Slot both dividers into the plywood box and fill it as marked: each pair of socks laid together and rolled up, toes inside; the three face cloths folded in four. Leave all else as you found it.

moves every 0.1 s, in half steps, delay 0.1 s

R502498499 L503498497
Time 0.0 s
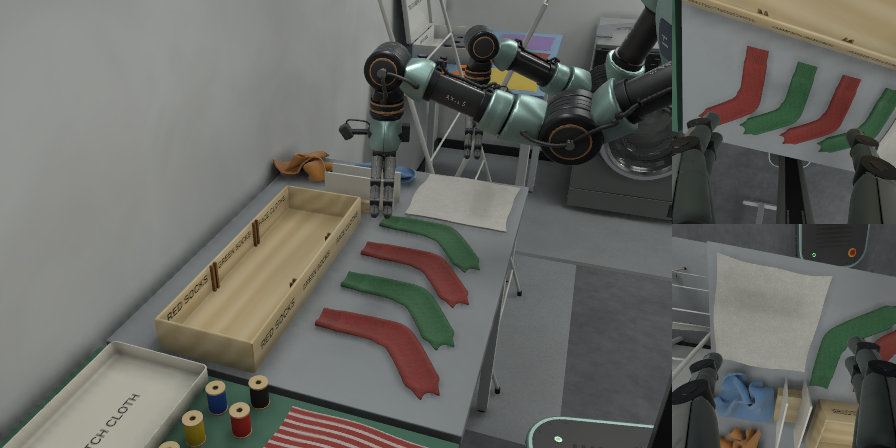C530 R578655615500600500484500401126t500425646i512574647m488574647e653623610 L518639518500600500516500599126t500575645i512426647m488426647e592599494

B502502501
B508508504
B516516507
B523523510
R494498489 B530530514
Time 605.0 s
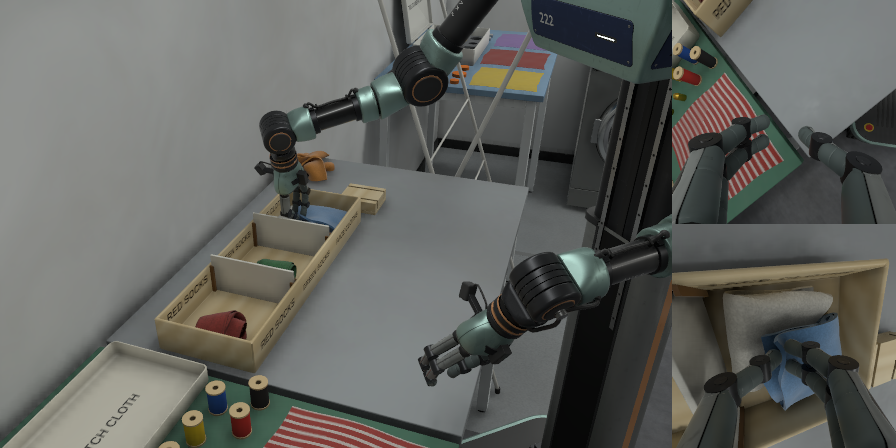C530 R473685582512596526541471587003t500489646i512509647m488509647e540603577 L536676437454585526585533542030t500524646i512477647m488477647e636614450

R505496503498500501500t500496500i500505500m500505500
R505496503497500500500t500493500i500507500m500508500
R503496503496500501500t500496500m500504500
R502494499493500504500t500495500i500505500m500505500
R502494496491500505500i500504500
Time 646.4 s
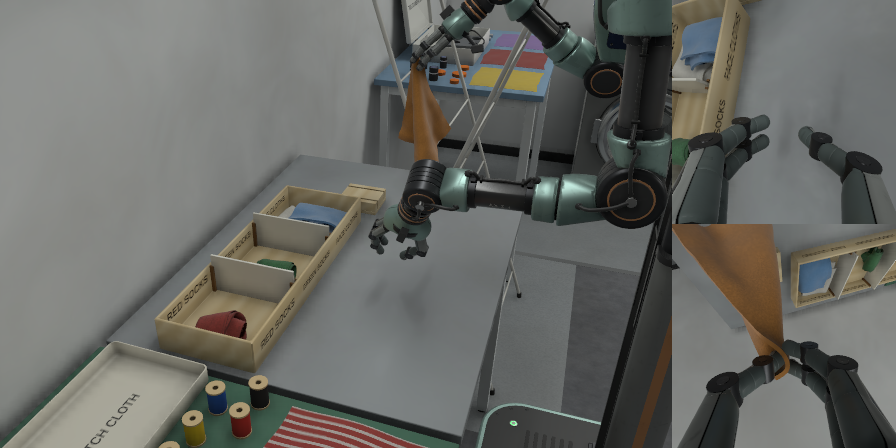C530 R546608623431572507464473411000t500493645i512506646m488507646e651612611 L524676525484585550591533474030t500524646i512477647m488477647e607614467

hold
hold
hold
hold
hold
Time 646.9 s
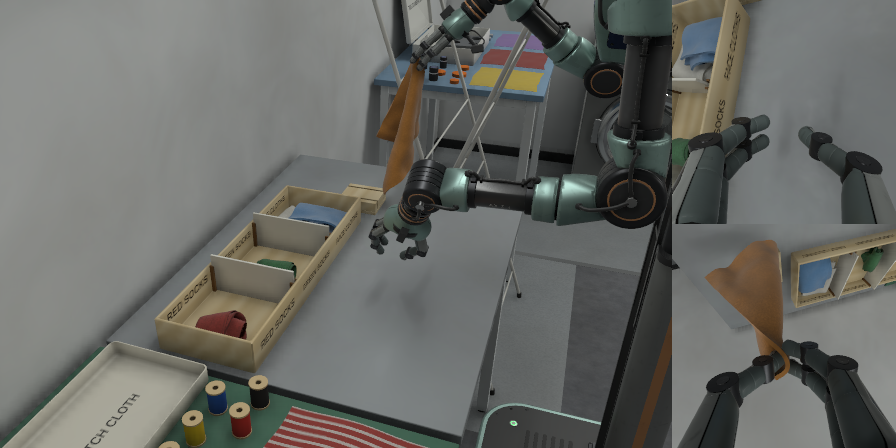C530 R546609623431572507464474411000t500493645i512506646m488507646e651612611 L524676525484585550591533474030t500524646i512477647m488477647e607614467

hold
hold
hold
hold
hold
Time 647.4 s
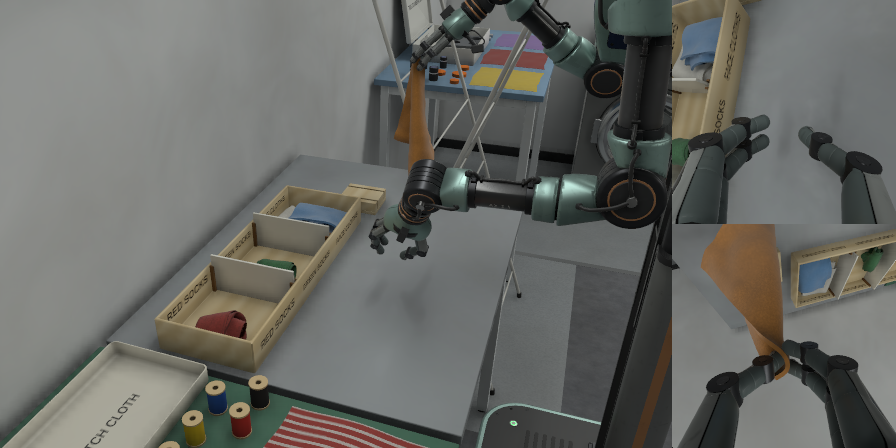C530 R546608623431572507464474411000t500493645i512506646m488507646e651612611 L524676525484585550591533474030t500524646i512477647m488477647e607614467

hold
hold
hold
hold
hold
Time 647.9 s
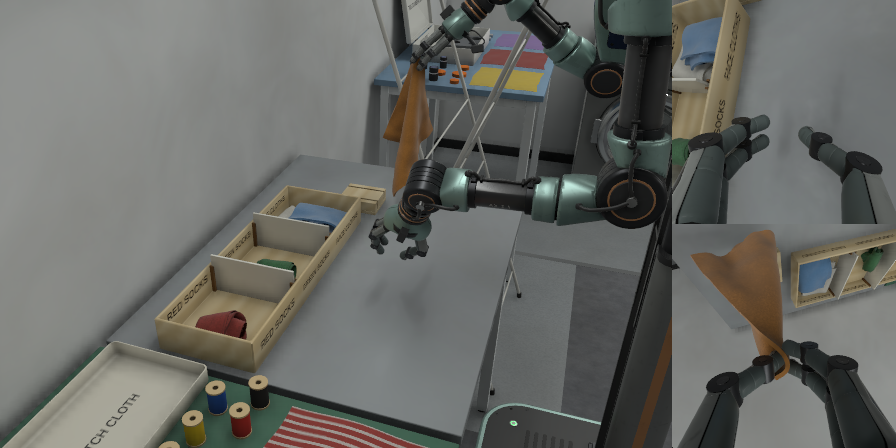C530 R546608623431572507464474411000t500493645i512506646m488507646e651612611 L524676525484585550591533474030t500524646i512477647m488477647e607614467

hold
hold
hold
hold
hold
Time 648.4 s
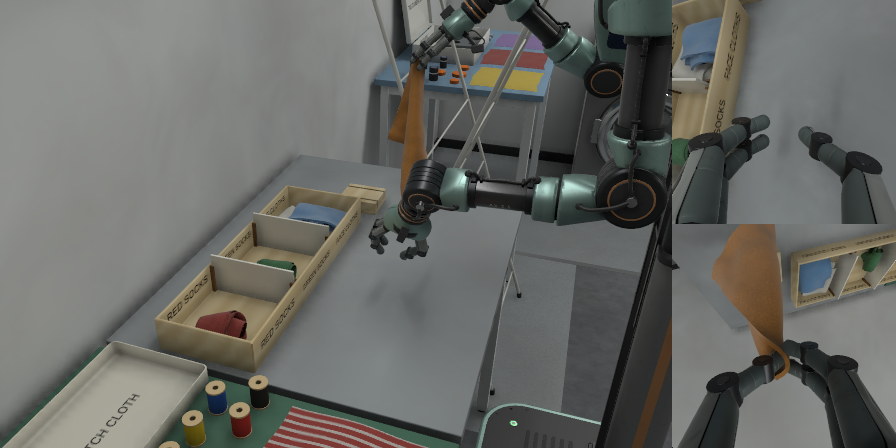C530 R546608623431572507464474411000t500493645i512506646m488507646e651612611 L524676525484585550591533474030t500524646i512477647m488477647e607614467

hold
hold
hold
hold
hold
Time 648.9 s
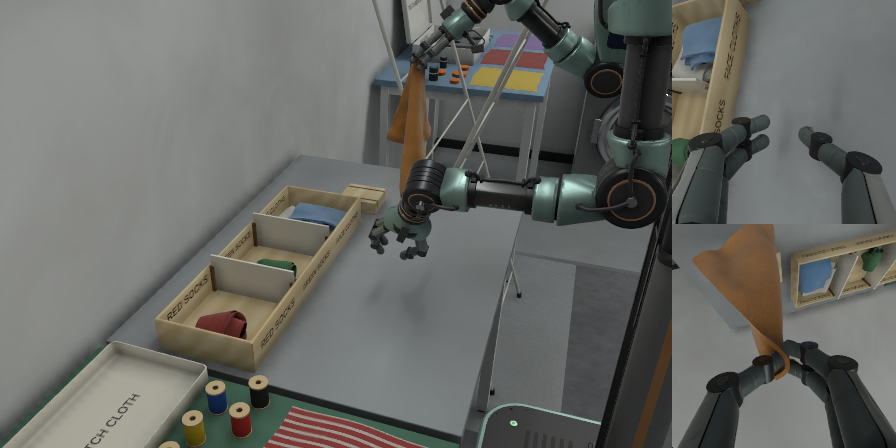C530 R546608623431572507464474411000t500493645i512506646m488507646e651612611 L524676525484585550591533474030t500524646i512477647m488477647e607614467

hold
hold
R503498497498502501500 L502498499502500499500
R501498494496502501500 L503496500
R501498492492504499500 L506494501506500498500
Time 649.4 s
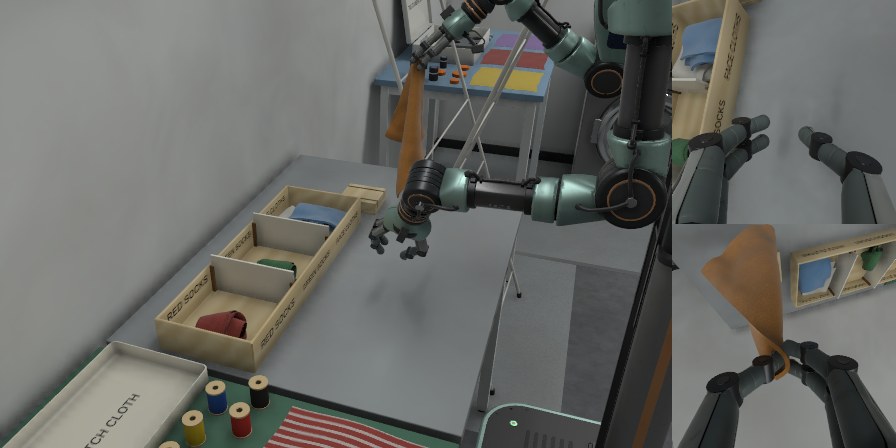C530 R546608623430572506463472411000t500493645i512506646m488507646e651612610 L524675525484585551591533474030t500524646i512477647m488477647e607614467

R500498487487506500500 L507492502509500495500
R499498486484508503500 L508490504511502494500
R499498483481510503500 L508488504512502493500t500501500i500499500m500499500
R499498480477512501500 L511488504514502491500
R496498477476514502500 L512488505516502492500t500501500i500499500
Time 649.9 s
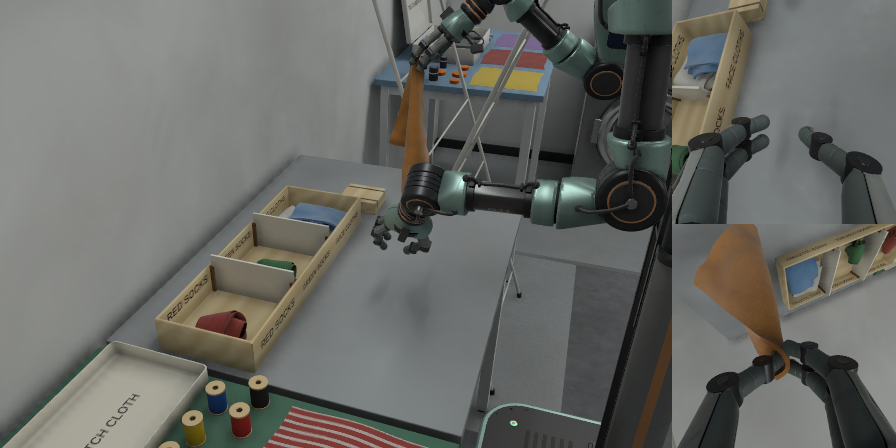C530 R545609619430572501456458420000t500493645i512506646m488507646e650613608 L526673527490580559592530476031t500525646i512477647m488477647e606614463

R496498477473514502500 L512486505518502490500t500501500i500499500
R498500476472514500500 L514486507518502488500t500501500i500499500m500499500
R497500474469516500500 L515484508519502489500
R495498475469516500500 L515482508521502488500t500501500i500499500m500499500
R495498475469516500500 L515482508523502486500
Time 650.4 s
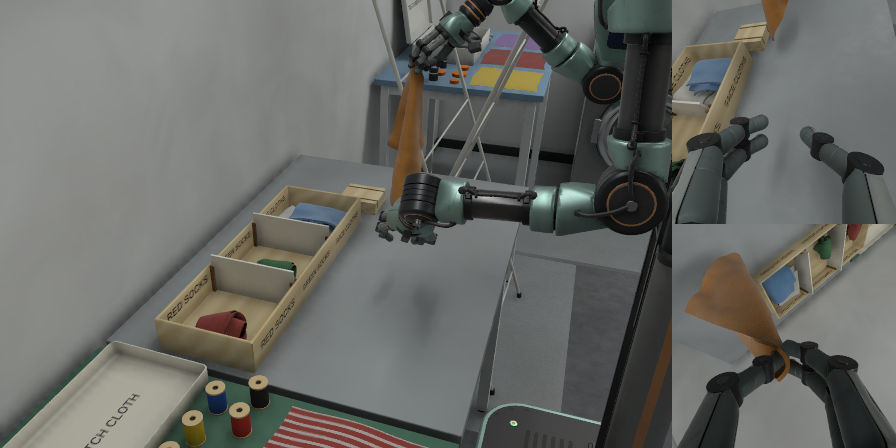C530 R543609612429570491446439442000t500493644i512506646m488507646e648614604 L530669529499569573595524479033t500526646i512476647m488476647e604613459

R497498474470516499500 L515482508523504486500t500501500i500499500m500499500
R497500474469516497500 L516482510523504486500i500499500
R496500477471516496500 L516482510523504486500t500501500i500499500m500499500
R498498478473514496500 L516482510523502486500i500499500
R499498480475514498500 L516482510523502486500t500501500i500499500m500499500
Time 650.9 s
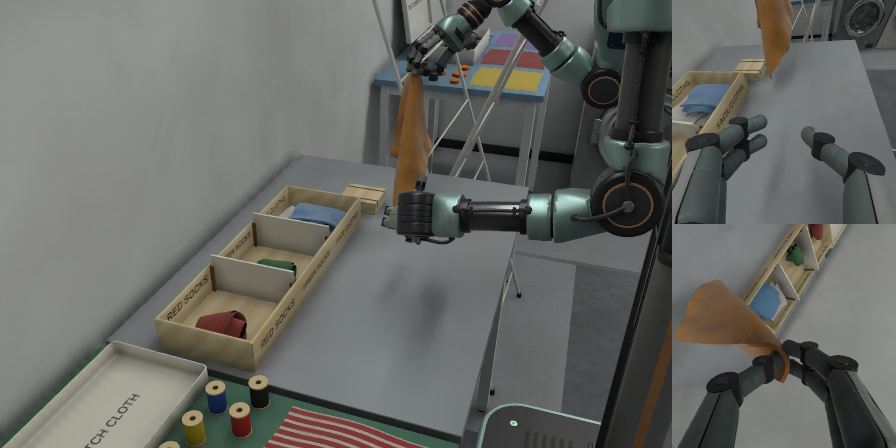C530 R542609606429569483438428469000t500493644i512506646m488507646e645615598 L534664533509551585597516481036t500527646i512474647m488474647e601612457

R499498483473514496500 L516484510520504486500
R499500483475512495500 L515484508520504486500t500501500i500499500m500499500
R497500481475514495500 L516484510521504488500
R496500480472516495500 L515486508519502489500t500501500i500499500m500499500
R496498480471516493500 L514486507517502489500
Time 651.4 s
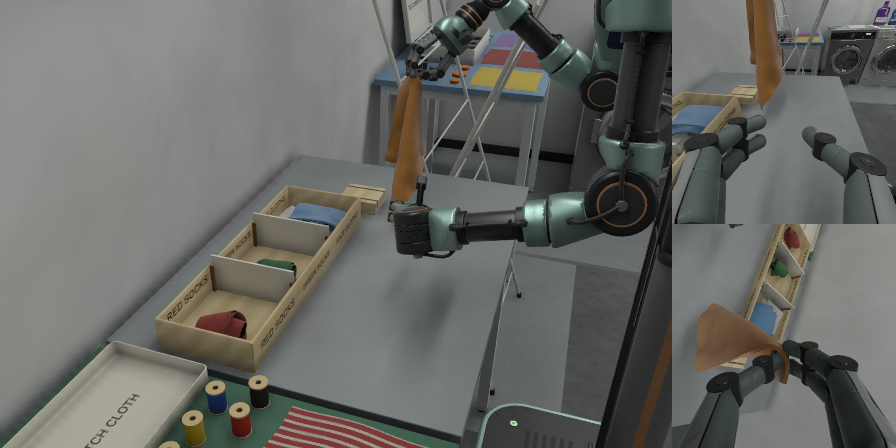C530 R540609600430567476432427496000t500493644i512506646m488507646e644615594 L538660535516533593598507480038t500528646i512473647m488473647e599613458

R496498480471516490500 L514486507515504490500
R496498480471516490500 L512488508515504490500
R497500481471514490500 L511490507514502491500t500501500i500499500m500499500
R499500480471514490500 L508490506511502494500
R497498481471516490500 L508492504509502495500
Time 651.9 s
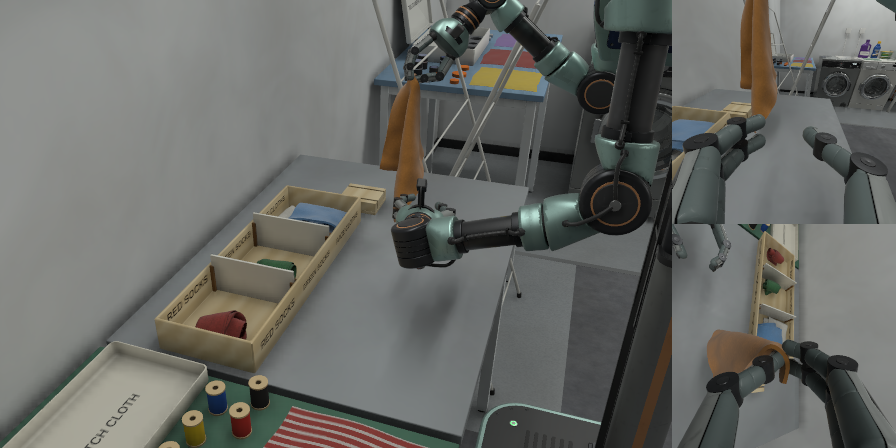C530 R539609595432565468427437526000t500493644i512506646m488507646e641615591 L540657537521519596598502478040t500529646i512472647m488473647e598613460

R497498481471516490500 L507494502
R497498481473514489500 L504496502503500497500
R499498483475514489500
R499500486477512491500
R498500488480510491500
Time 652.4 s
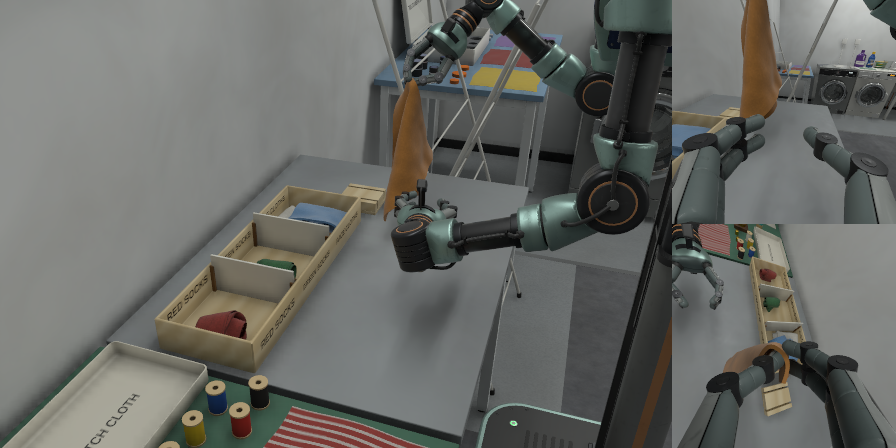C530 R538609590433563461427453549000t500493644i512506646m488507646e639615588 L541656538522516596598500478040t500529646i512472647m488472647e598613461

R498498488482510491500
R500498490485508494500
R501500492488506495500
R502498493491504495500
hold
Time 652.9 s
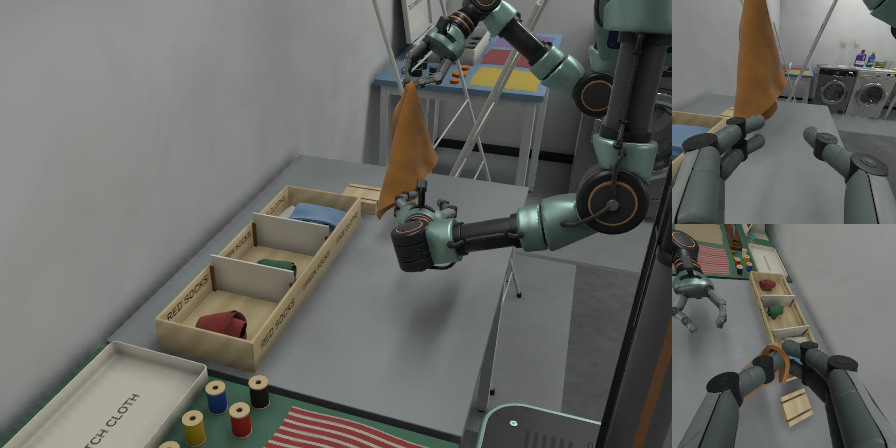C530 R537609587435562457428466560000t500493644i512506646m488507646e637615586 L541656538522516596598500478040t500529646i512472647m488472647e598613461

R502498499499502498500
hold
hold
hold
L503498500
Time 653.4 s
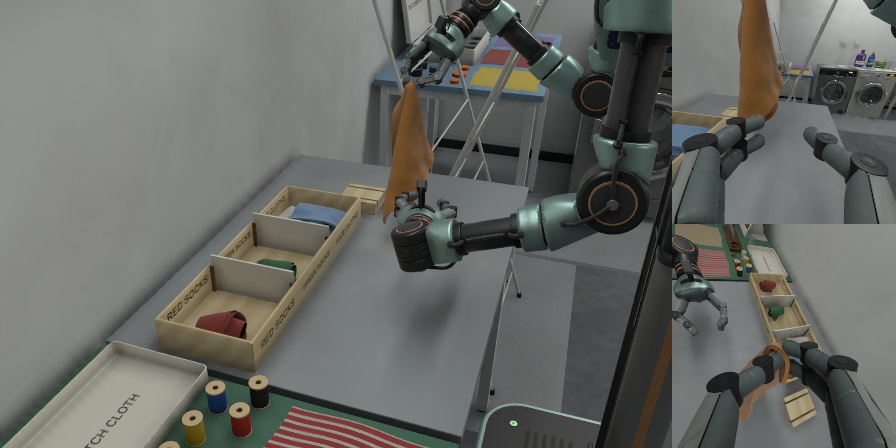C530 R537609587435562457428466561000t500493644i512506646m488507646e637615586 L541656538522516596598500478040t500529646i512472647m488472647e598613461

hold
hold
hold
hold
hold
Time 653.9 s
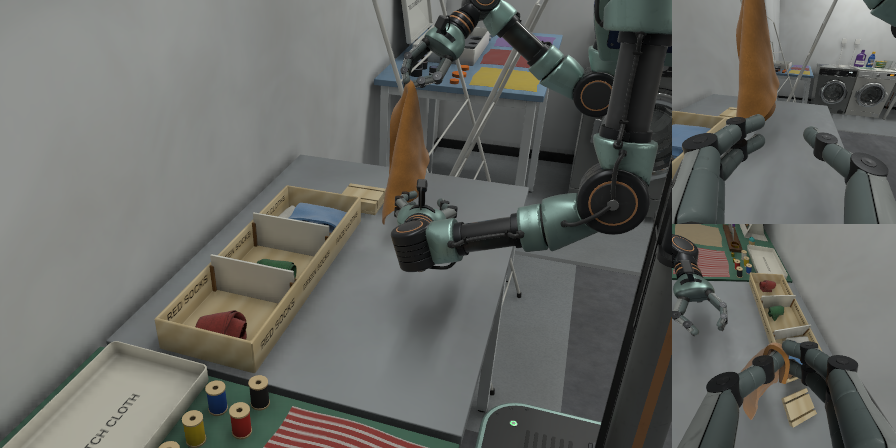C530 R537609587435562457428466561000t500493644i512506646m488507646e637615586 L541656538522516596598500478040t500529646i512472647m488472647e598613461

hold
hold
hold
hold
hold
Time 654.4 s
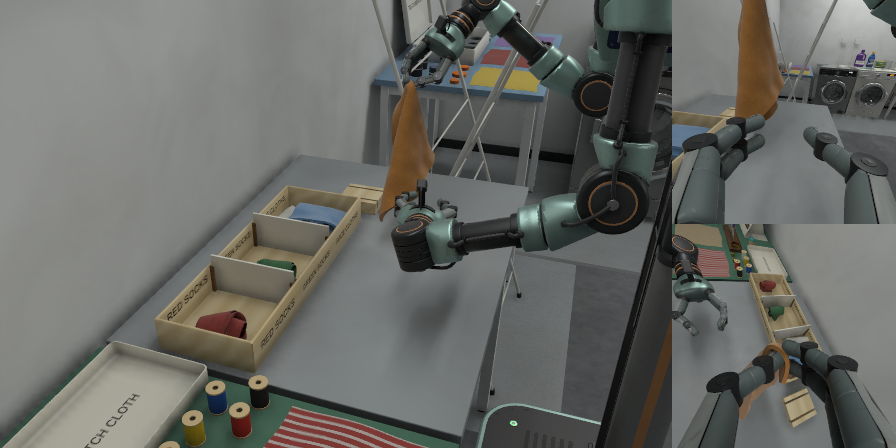C530 R537609587435562457428466561000t500493644i512506646m488507646e637615586 L541656538522516596598500478040t500529646i512472647m488472647e598613461

hold
hold
hold
hold
hold
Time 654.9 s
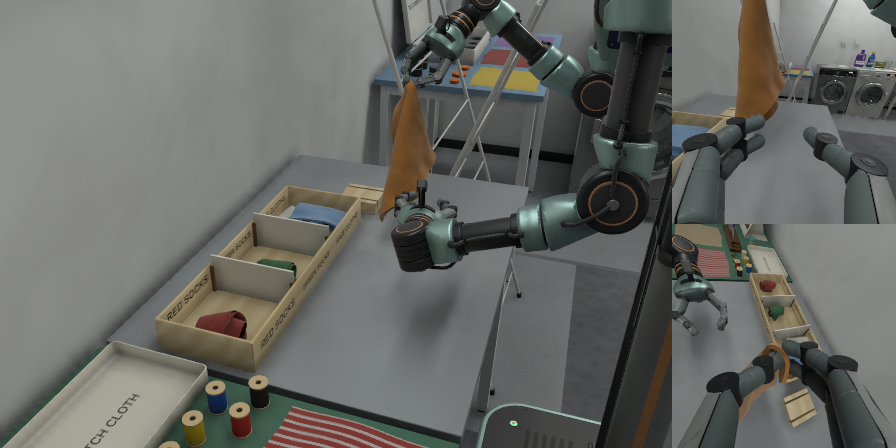C530 R537609587435562457428466561000t500493644i512506646m488507646e637615586 L541656538522516596598500478040t500529646i512472647m488472647e598613461

hold
hold
hold
hold
hold
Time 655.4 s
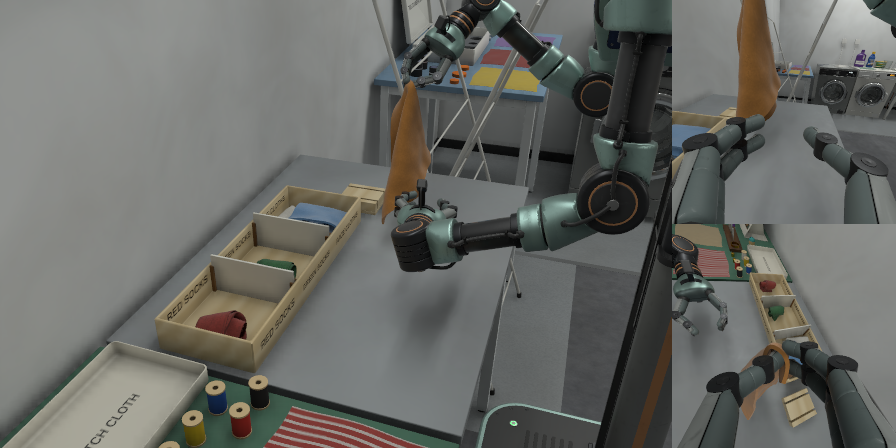C530 R537609587435562457428466561000t500493644i512506646m488507646e637615586 L541656538522516596598500478040t500529646i512472647m488472647e598613461

hold
hold
hold
hold
hold
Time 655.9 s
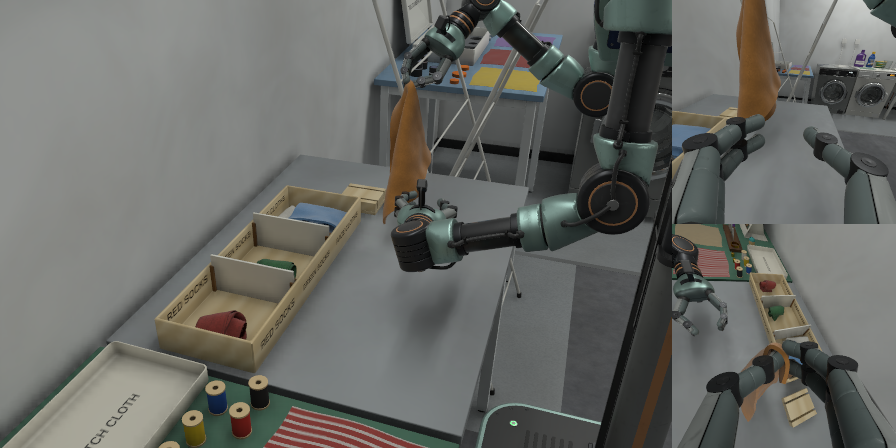C530 R537609587435562457428466561000t500493644i512506646m488507646e637615586 L541656538522516596598500478040t500529646i512472647m488472647e598613461

hold
hold
hold
hold
hold
